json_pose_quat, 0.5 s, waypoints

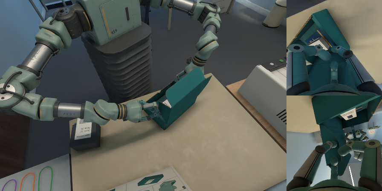R 499 -130 150, 37 81 -45, -55 58 60, 9, tips 0 0 147, 16 9 108, -16 9 108. L 479 112 87, 1 -34 -94, 8 94 -34, 9, tips 0 -1 146, 16 -9 108, -16 -10 108. Base. Camera 725 -347 704, -48 33 -81, 65 76 -7
{"right": {"position": [0.499, -0.130, 0.150], "rotation": [0.307, -0.173, 0.835, 0.424], "gripper": 0.009, "thumb": [0.000, 0.000, 0.147], "index": [0.016, 0.009, 0.108], "middle": [-0.016, 0.009, 0.108]}, "left": {"position": [0.479, 0.112, 0.087], "rotation": [0.012, 0.041, 0.984, -0.171], "gripper": 0.009, "thumb": [0.000, -0.001, 0.146], "index": [0.016, -0.009, 0.108], "middle": [-0.016, -0.010, 0.108]}, "base": [0.000, 0.000, 0.000]}

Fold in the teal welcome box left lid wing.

{"right": {"position": [0.452, -0.135, 0.116], "rotation": [0.037, -0.023, 0.920, 0.389], "thumb": [0.000, -0.001, 0.147], "index": [0.017, 0.009, 0.108]}, "left": {"position": [0.478, 0.115, 0.073], "rotation": [0.009, 0.041, 0.985, -0.165], "gripper": 0.028, "thumb": [0.000, 0.028, 0.156], "middle": [-0.017, -0.010, 0.108]}}
